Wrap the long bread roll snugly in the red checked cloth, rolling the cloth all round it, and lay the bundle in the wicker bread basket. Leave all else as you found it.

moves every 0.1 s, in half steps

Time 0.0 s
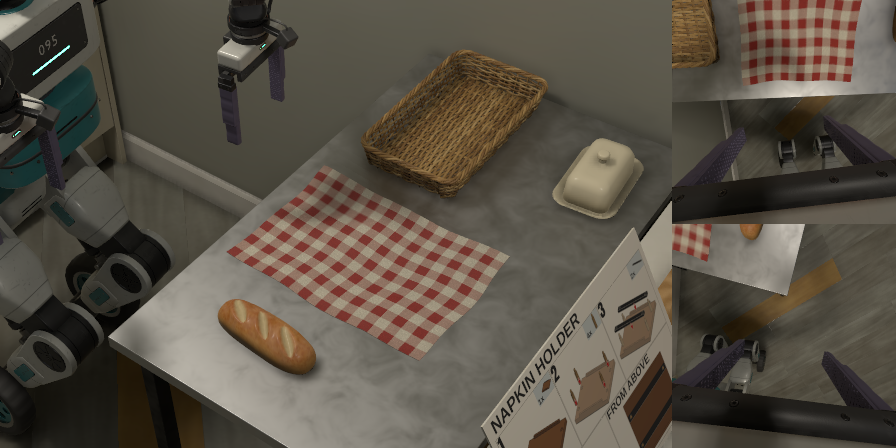C544 R379786549500600500450500413128e307738556 L459806630500600500450500413128e442752702

hold
B505500503
B518500510
B534501519
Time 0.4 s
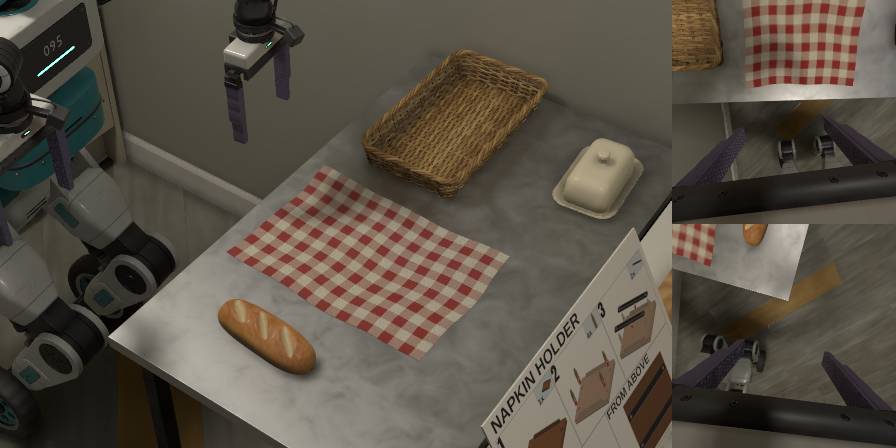C544 R386786548501600500452500412128e311738554 L464805630500600500452500412128e444751702

B543501525
R504502500 B543501525
B535500519
B519500510
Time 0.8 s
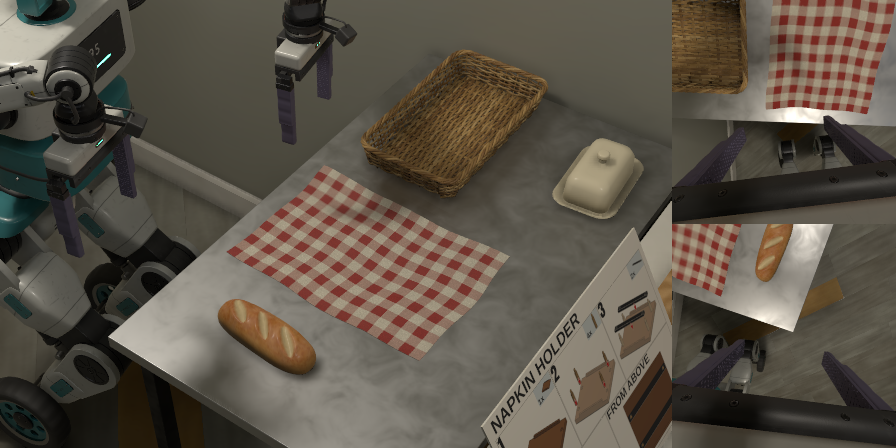C544 R410786543500600500458500409128e336737544 L483806631500600500458500409128e458752701

R496498500 B509500500
B513500491
B528500483
B543499477
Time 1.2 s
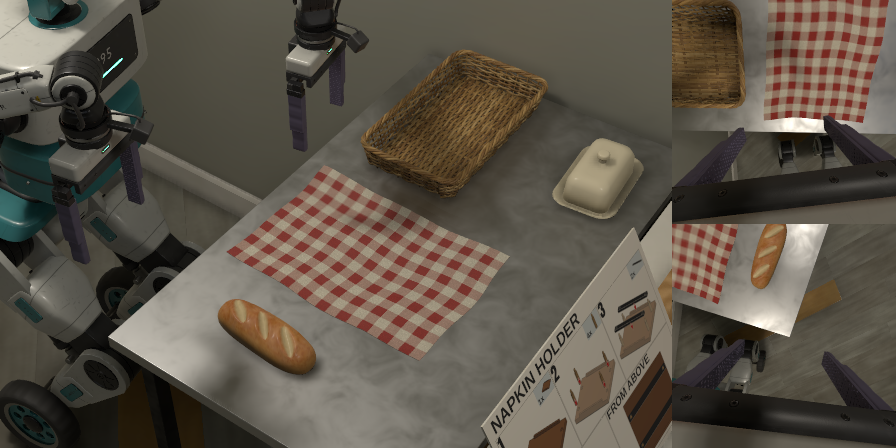C544 R413786538500600500455500411128e340738541 L489806623500600500455500411128e466751696

B553499472
R499502498 B557499469
L499500498 B557498468
B553498471
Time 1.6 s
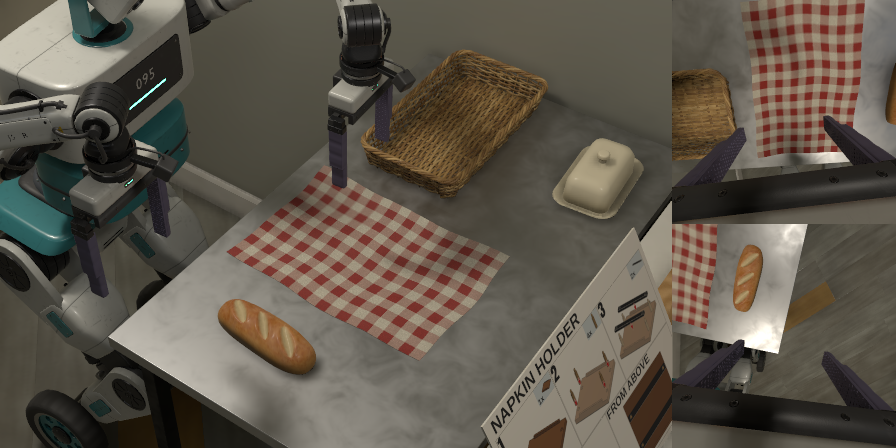C544 R423786521500600500447500415128e350738532 L507806598500600500447500415128e490752674

B545499476
B532500482
R501498502 L499498503 B518500490
hold
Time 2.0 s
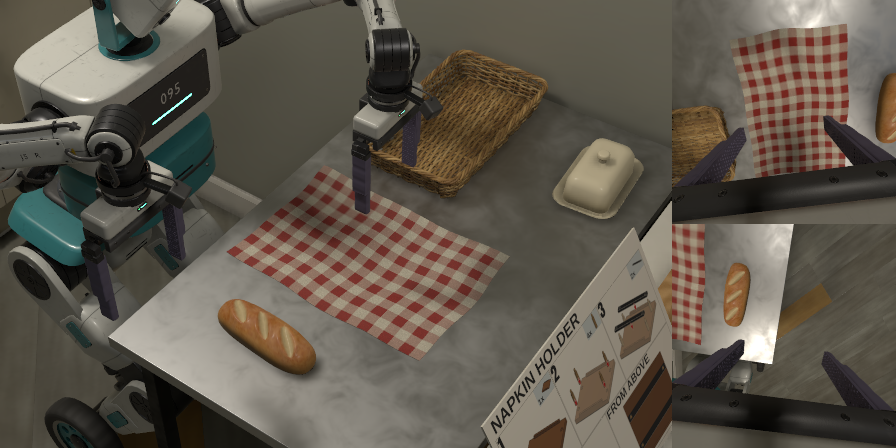C544 R428786512500600500443500418128e356738525 L515806586500600500443500418128e504752659

R499498503 L499498503
hold
hold
hold
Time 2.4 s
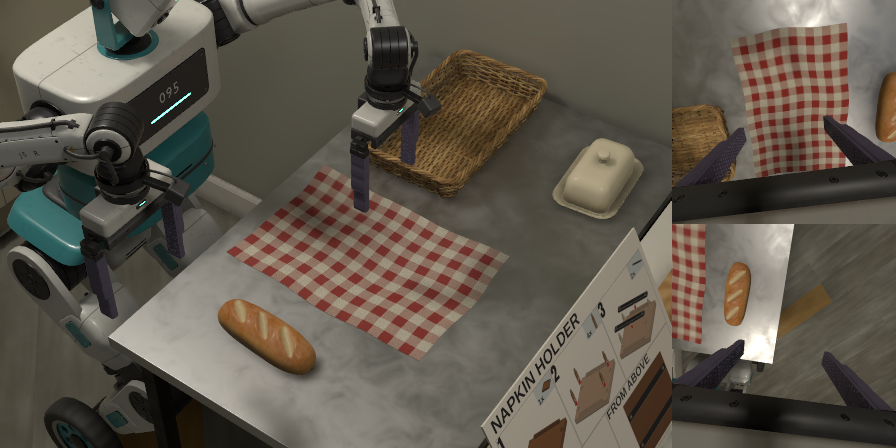C544 R428786513500600500443500418128e356738526 L515806587500600500443500418128e504752660

hold
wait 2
R497500499
R493498494499502498500
R487498490499506498500
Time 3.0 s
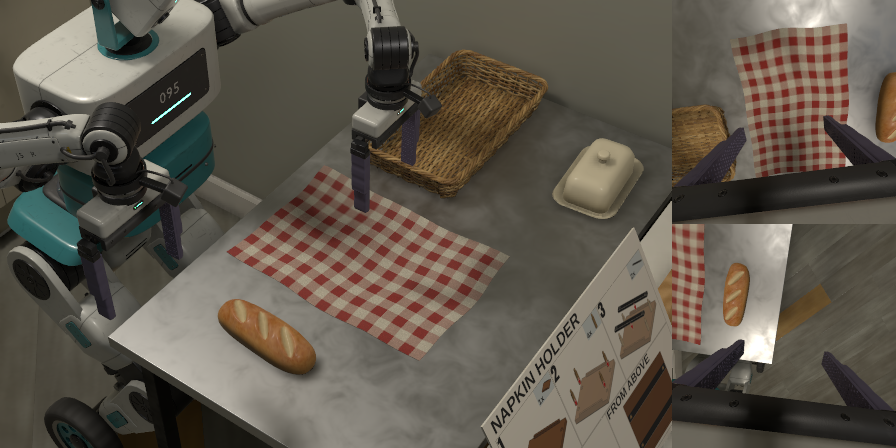C544 R427786512501600500442500418128e355738525 L515806586500600500443500418128e504752660

R481498487499508498500
R477496484498510496500e476502504
R472496482498510496500e470502507
R467496480498512496500e468508506
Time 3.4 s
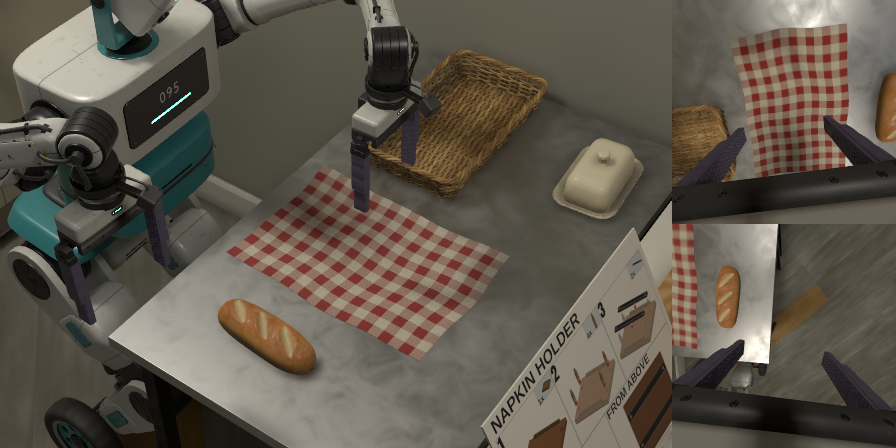C544 R421785509503600499436501423128e350739526 L515806586500600500443500418128e504751660

R462498478498514496500e463514505
R459498477498514495500e460518504
R459498477497514493500e458520503
R457500477499516492500e456524504
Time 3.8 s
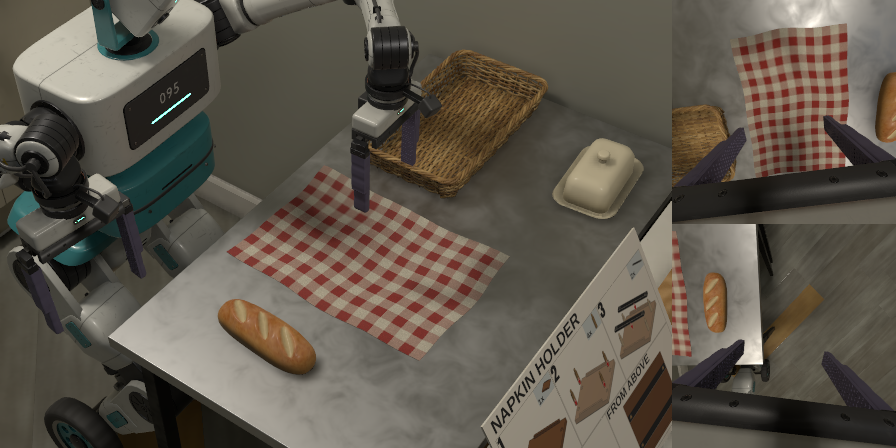C544 R412785503508600497428504431128e341743527 L515806586500600500443500418128e504752660

R457504477499516492500e456528504
R458506479499514492500e458532503
R460506483500512491500e459538501
R464508483500512489500e461542500
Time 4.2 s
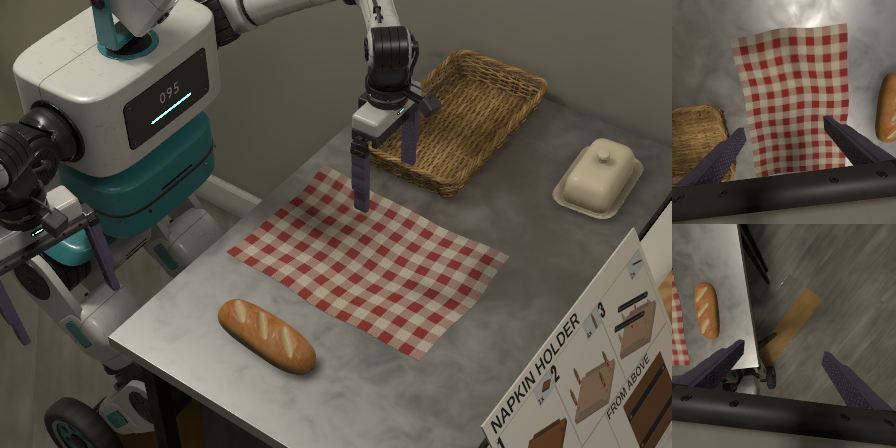C544 R403786499516599495421509439128e331751527 L515806586500600500443500418128e504752660

R469512483500512489500e463544501
R475514487500510489500e471548498
R483516490500508489500e477554493
R490518493500506489500e483556490
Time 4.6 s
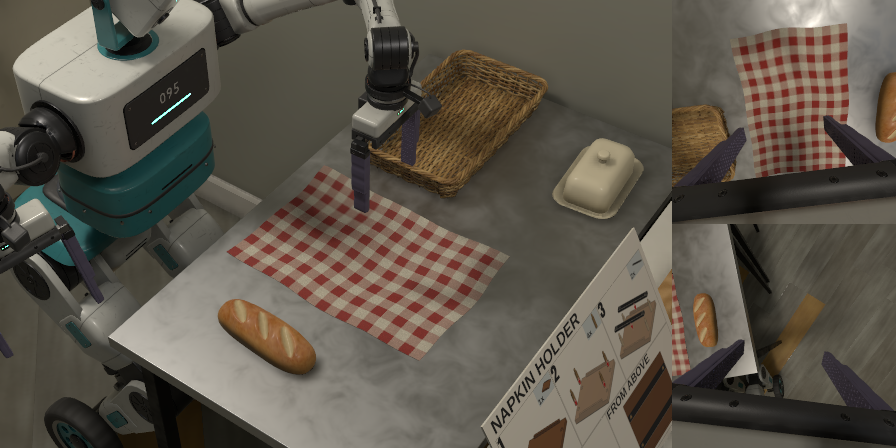C544 R399789496525597494419517445128e324762526 L515806586500600500443500418128e504752660

R498520495500504489500e490558487
R507518497499502487500e498554486
R517514499499500487500e505554482
R528512503497498488500e514550478
